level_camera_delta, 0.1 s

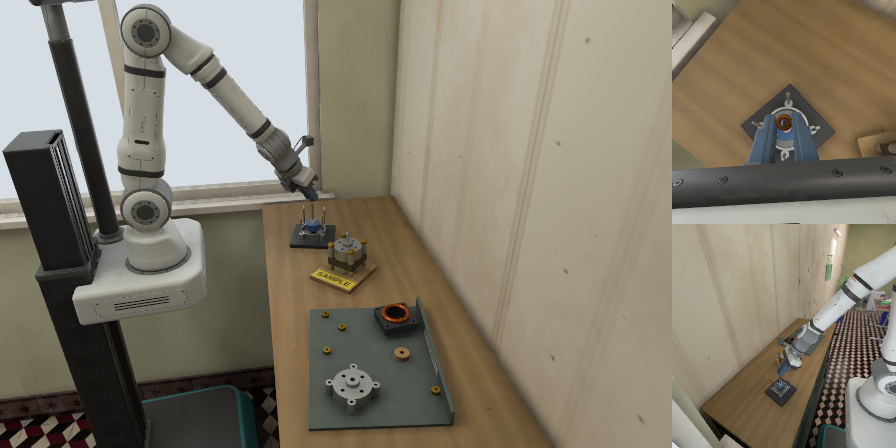R -75 592 1262, 37 83 42, 76 0 -66, 16. Camera 735, 0 48 88, 100 1 0

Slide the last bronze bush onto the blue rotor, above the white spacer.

R500506501500500500484
